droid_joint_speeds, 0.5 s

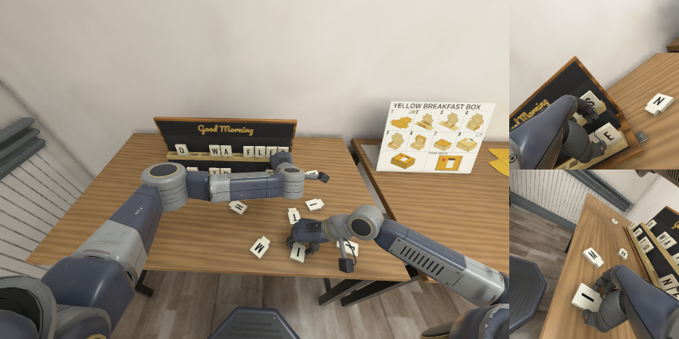R joints 73 65 -112 113 80 -51 -32, 340 -131 817, -7 2 -100, 32 95 0, 22, tips 15 21 124, 16 73 125, 6 44 67, -10 40 59, -21 40 54. L joints -2 72 -92 74 13 -78 91, 601 -84 908, 39 2 -92, -92 -4 -39, 41, tips 15 -20 124, 23 -75 126, 6 -76 125, -10 -40 67, -21 -39 59. Torso joints 557. Base. Camera 114 2 1418, 69 3 -72, 4 -100 0

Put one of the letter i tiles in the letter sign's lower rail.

[0.16, 0.03, 0.10, 0.26, -0.24, 0.06, 0.61, 0.92, 0.000, 0.000, 0.000, 0.000, 0.000, 0.000, 0.000, 0.000, -0.005, -0.001, 0.002, -0.002, 0.000, 0.001, -0.002, 0.19, -0.08, 0.41, 0.24, 0.36, -0.29, 0.22, 0.56, 0.000, 0.000, 0.000, 0.000, 0.000, 0.000, 0.000, 0.000, 0.000, 0.000, 0.000, 0.000, 0.000, 0.000, 0.000, 0.000, 0.000, 0.000, 0.000]
